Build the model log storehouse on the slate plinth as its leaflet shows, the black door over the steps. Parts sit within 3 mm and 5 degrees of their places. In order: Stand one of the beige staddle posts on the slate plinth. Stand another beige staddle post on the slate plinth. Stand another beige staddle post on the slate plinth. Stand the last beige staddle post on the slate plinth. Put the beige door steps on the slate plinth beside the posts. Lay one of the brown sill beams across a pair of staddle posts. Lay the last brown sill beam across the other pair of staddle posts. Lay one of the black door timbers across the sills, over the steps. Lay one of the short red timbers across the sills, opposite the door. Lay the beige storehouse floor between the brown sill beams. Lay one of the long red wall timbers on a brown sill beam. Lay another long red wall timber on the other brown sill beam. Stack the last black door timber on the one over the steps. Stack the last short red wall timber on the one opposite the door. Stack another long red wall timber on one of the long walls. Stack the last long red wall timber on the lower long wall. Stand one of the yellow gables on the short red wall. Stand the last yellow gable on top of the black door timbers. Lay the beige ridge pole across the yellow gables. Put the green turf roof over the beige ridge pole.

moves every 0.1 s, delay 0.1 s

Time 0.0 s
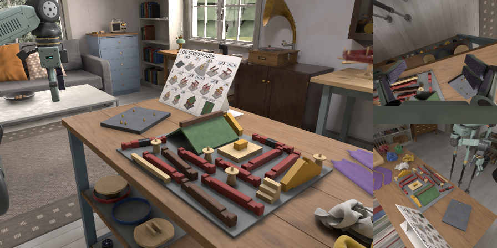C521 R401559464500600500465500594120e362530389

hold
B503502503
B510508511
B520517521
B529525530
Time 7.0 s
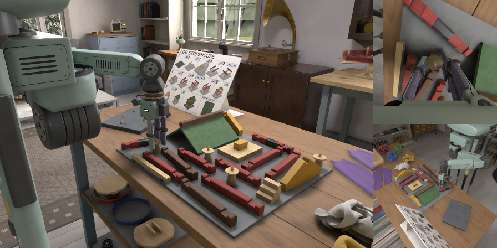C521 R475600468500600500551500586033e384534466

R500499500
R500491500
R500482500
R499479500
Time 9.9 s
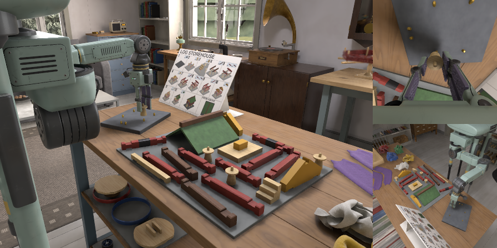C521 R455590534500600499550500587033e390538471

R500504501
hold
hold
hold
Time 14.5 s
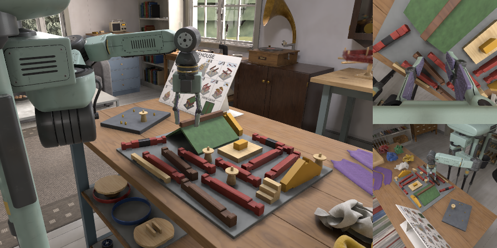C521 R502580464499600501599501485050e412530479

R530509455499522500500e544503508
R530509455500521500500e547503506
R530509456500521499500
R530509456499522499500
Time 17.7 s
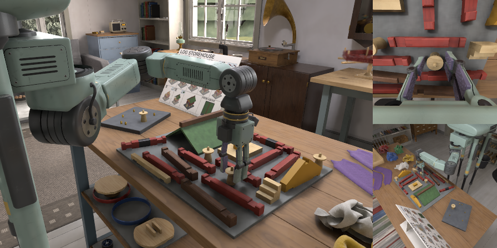C521 R531600421500600500564500423043e462538480

hold
hold
hold
hold
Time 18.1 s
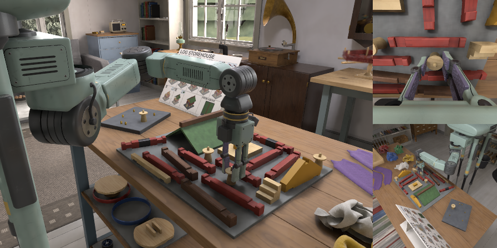C521 R531600421500600500564500423033e462538480

R500499500
R500491500
R500482500
R500478500
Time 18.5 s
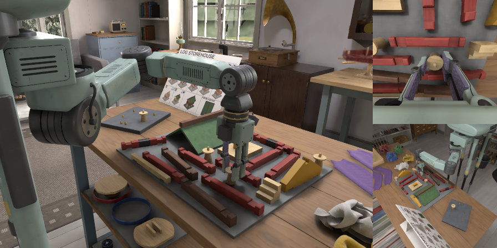C521 R531598421500600500564500423033e462537480

R500480500
R500486500
R500492500
R500495500
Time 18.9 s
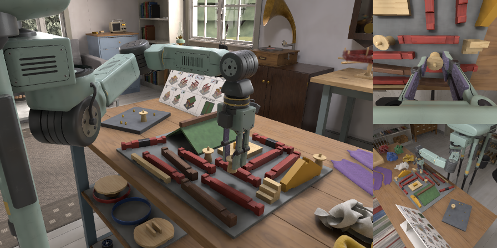C521 R531590421500600500564500423033e461533479

hold
hold
R500500500
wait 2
R496498508
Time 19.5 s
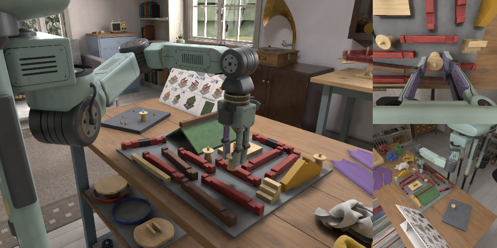C521 R531588421500600500564500423033e461532479

R491496517
R486492528
R482490537
R479489542
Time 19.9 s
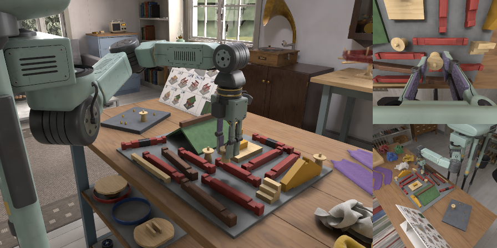C521 R526586430500600500564500423033e454532481

R477489544
R477488545e460505503
R477488545e462502500
R478489544e461488495
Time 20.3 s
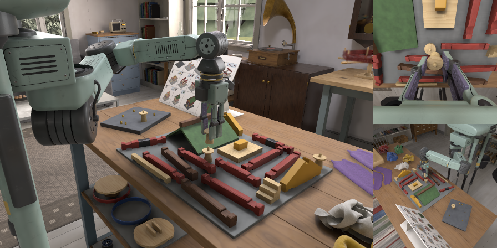C521 R516581450501600500564499423033e435534483

R478489545e463487493
R477488545
R478489544
R477490545e473487490
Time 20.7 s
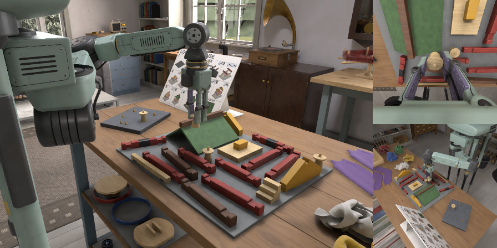C521 R506576470500600500564500423033e419531481

R477492544e476487490
R477497546e479497493
R478504546
R478508545
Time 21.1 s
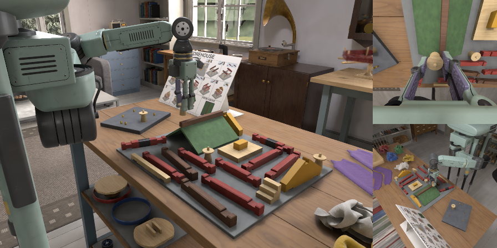C521 R496574490500600500564500423033e409529477

R477510545
R477512544
R478512544
R478512545
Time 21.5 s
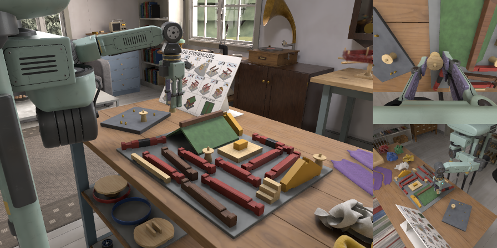C521 R486578510500600499564500423033e403533477

R478512545
R477513545
R478512545
R479512544
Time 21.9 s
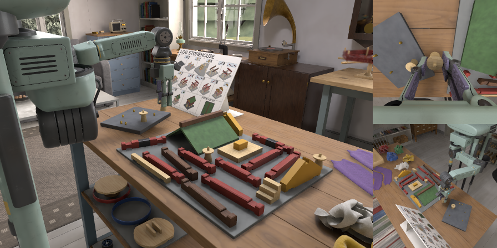C521 R475583529500600499564499423033e403536477

R479511542501500500500
R482510536
R486509530
R491508523
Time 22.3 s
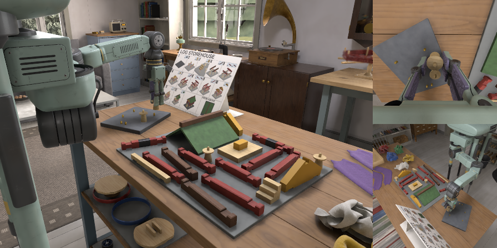C521 R466588547500600499564499423033e407539479

R495508515
R497508508
R499506503
R500503501
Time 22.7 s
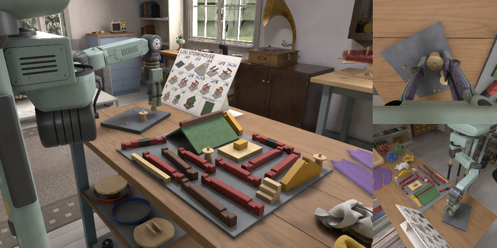C521 R464592552500600500564500423033e410541480

R501502500
hold
hold
hold
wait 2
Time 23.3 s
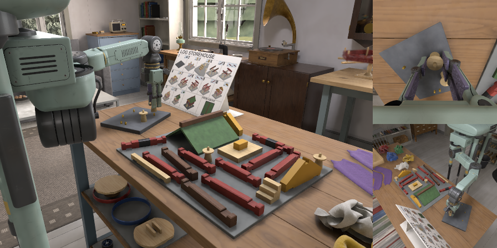C521 R464592552500600500564500423033e410542481

R500500499
hold
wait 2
R501504499
R501509499
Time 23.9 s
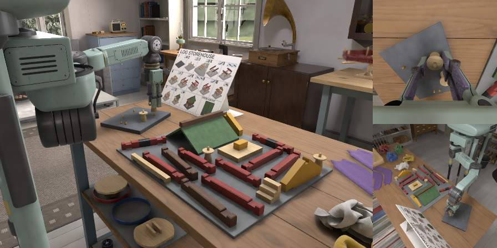C521 R464592552500600500564500423033e410542480

R500511500
R500509500
R500507499
R500505500
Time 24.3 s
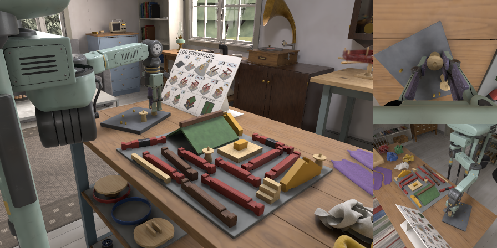C521 R464597552500600500564500423033e409543481

R500504500
hold
hold
R500501500500500500515
R500501500500500500513
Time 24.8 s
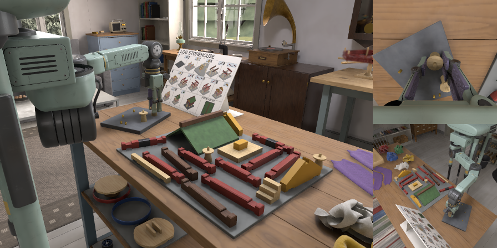C521 R464597552500600500564500423033e409544481

R500500500
hold
hold
R500500500
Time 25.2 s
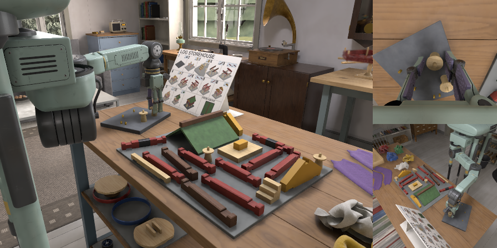C521 R464598552500600500564500423046e409544481

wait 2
R500490500500500500495
R501480498
R505473489
R511472478
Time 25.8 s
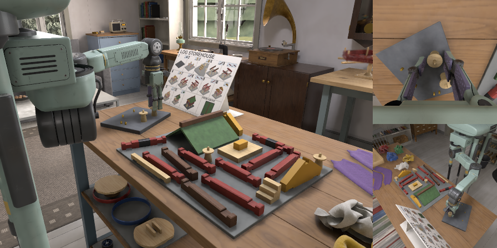C521 R464593552500600500564500423041e409542480

R518479466
R523489457e488497495
R525493453
R525493452
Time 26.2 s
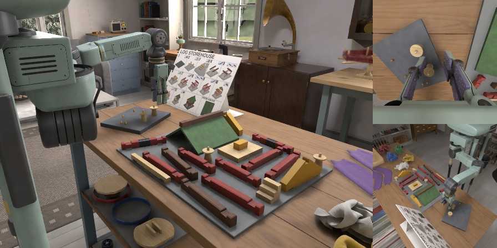C521 R472584538500600501564501423041e405537478

R525492452
R525493452
R525493452
R525493453
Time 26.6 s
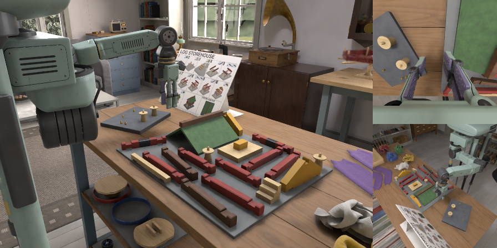C521 R483581516500600501564501423041e403535477

R526493451
R525494452
R525497452
R526499451
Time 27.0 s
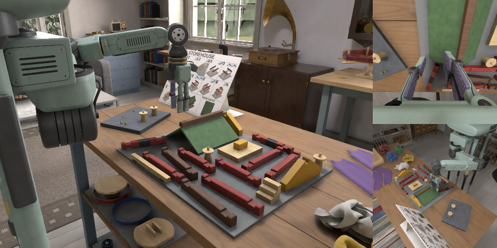C521 R494578496500600501564501423041e406531477

R526500453e522497506
R525502453
R524508454
R524514454
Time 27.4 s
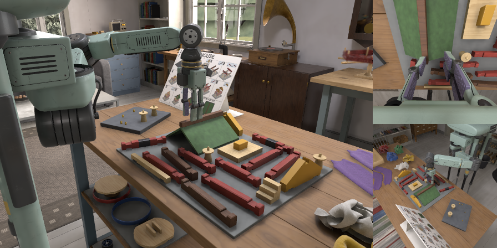C521 R505578474500600501564501423041e415529479

R521517460
R518517467
R513515476
R508512484
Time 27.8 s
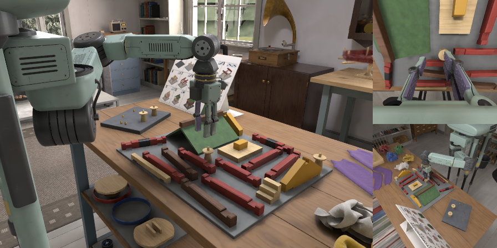C521 R514585457500600501564501423041e428528481

R505510491
R502507497
R500504499
R500502500
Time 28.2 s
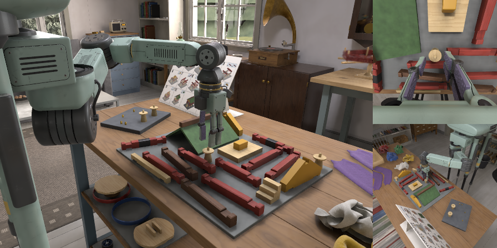C521 R517589452500600500564500423041e431529482

hold
hold
hold
R500508500
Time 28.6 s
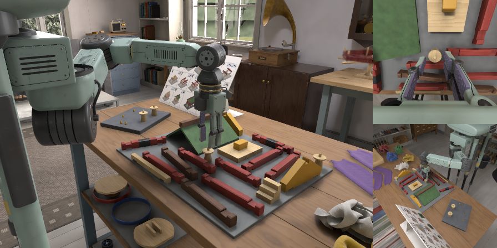C521 R517590452500600500564500423041e431529482

R500517500
R500519500
R500516500
R500511500
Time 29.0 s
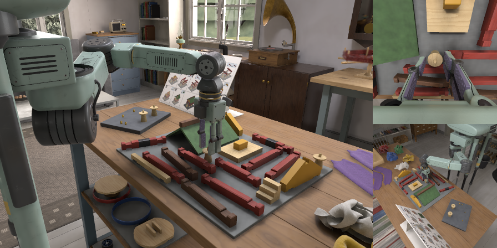C521 R517596452500600500564500423041e432532483

R500508500
R500504500
R500502500
hold
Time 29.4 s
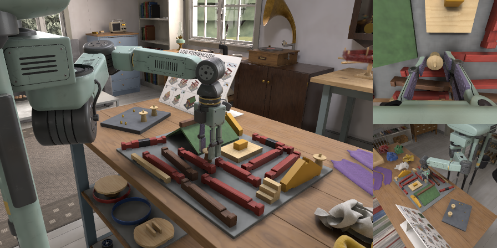C521 R517599452500600500564500423041e432534483

R500500500500500500483
hold
hold
hold
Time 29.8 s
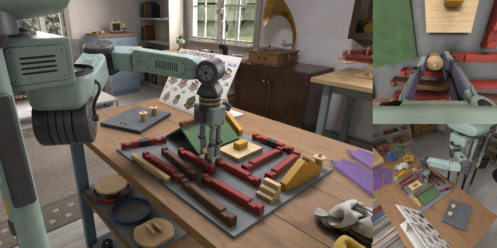C521 R517599452500600500564500423034e432534483

hold
hold
hold
hold
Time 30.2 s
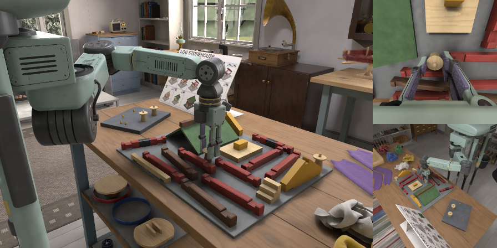C521 R517599452500600500564500423033e432534483

R500499500
R500491500
R500482500
R500478500
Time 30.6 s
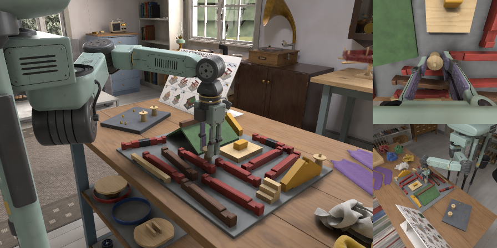C521 R517597452500600500564500423033e432533483

R500481500
R500486500
R500491500
R500495500
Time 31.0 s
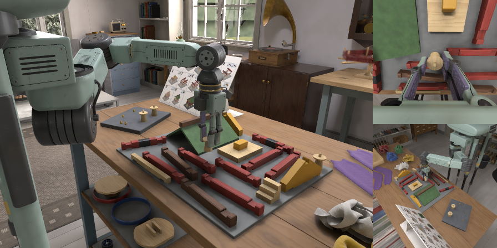C521 R517589452500600500564500423033e431529482

R500498500
hold
hold
R495495506
R488489513
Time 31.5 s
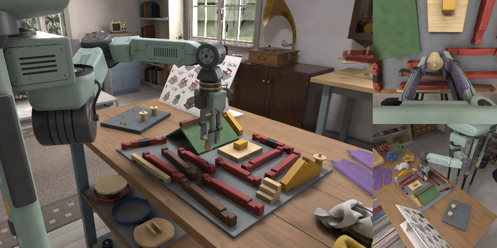C521 R517588452500600500564500423033e431528482

R480482522e474500497
R475477528e469499495
R471475532e466498493
R469476535
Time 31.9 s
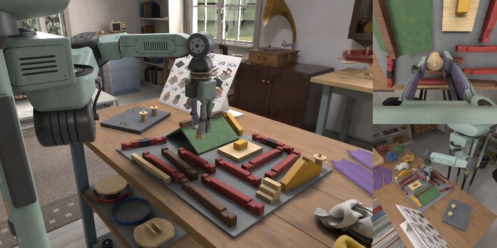C521 R509581461501600500564500423033e420528480

R467483536
R466490537
R465497538
R465503539500500501500e471502488
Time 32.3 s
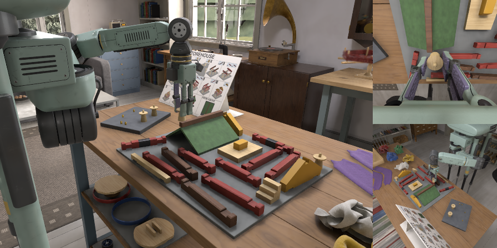C521 R494573477501600500564499423033e405529476

R465507540e472495485
R464508540e474499486
R465508538
R466509539
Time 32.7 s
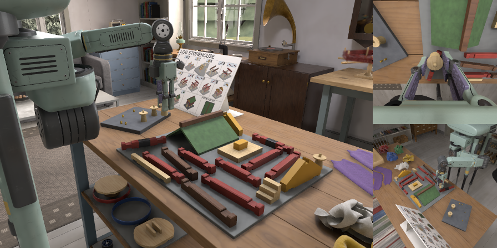C521 R478575494500600499564499423033e393529470

R466509539
R465509538
R464509539
R465509539
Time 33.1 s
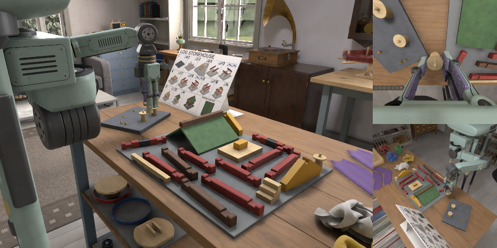C521 R463579511500600499563499423033e386534467

R466509538
R465509539
R465511538
R468512537
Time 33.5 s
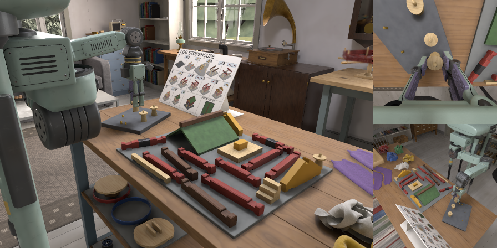C521 R447583528500600499564499423033e383537466

R472511533
R476510528
R483509520
R489509513
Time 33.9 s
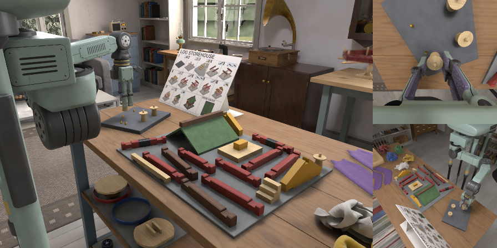C521 R434588543500600499564499423033e385540468

R495508508
R498507504
R500504501
R500502500
